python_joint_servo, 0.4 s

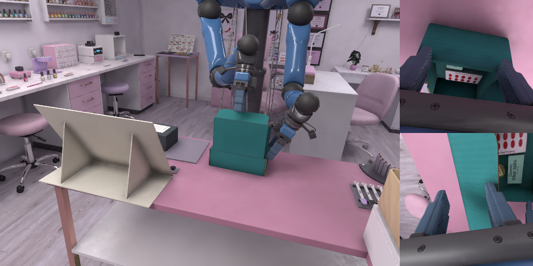R joints -31 33 96 -11 -112 -62, 576 42 246, 32 -1 -95, -95 3 -32, 52. L joints 7 17 87 27 -107 -92, 530 175 81, -2 -43 -90, 100 -4 0, 94. Torso joints 708. Base. Camera 1536 164 546, -89 -25 -39, -28 96 4
right.servo_j([-0.545, 0.575, 1.668, -0.185, -1.963, -1.088])
right.gripper.move(0.052)
left.servo_j([0.122, 0.303, 1.525, 0.463, -1.876, -1.600])
left.gripper.move(0.094)
torso.move(0.708)
base.move(0.000, 0.000, 0.000)

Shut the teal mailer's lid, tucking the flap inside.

right.servo_j([-0.531, 0.555, 1.564, -0.118, -1.936, -1.063])
left.servo_j([0.115, 0.297, 1.504, 0.451, -1.850, -1.612])
torso.move(0.707)
